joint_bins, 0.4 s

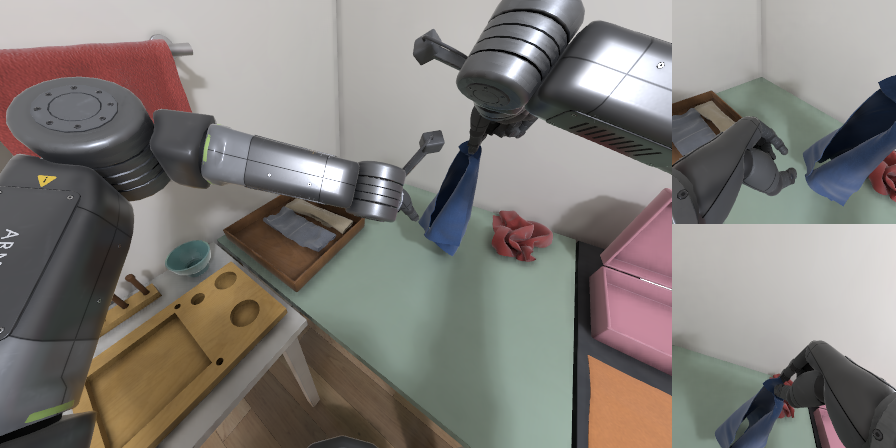R joints 119 27 -80 95 49 -107 95, 613 -147 1092, 38 -4 -92, 73 -61 32, 0, tips 15 40 125, 17 54 126, 7 45 62, -10 43 56, -22 42 51. L joints 126 18 -111 104 58 -60 148, 580 -52 950, 29 -60 -74, -86 -50 7, 12, tips 15 -28 124, 15 -66 125, 6 -44 75, -10 -40 66, -22 -39 60. Torso joints 174. Base. Head 12 32. Camera 171 18 1262, 73 17 -66, 20 -98 -4

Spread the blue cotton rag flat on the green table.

127 128 128 128 128 128 128 0 128 128 128 128 128 128 128 128 128 128 128 128 128 128 128 120 102 133 125 109 75 161 32 128 128 128 128 128 128 128 128 128 128 128 128 128 128 128 129 128 128 128 128 128
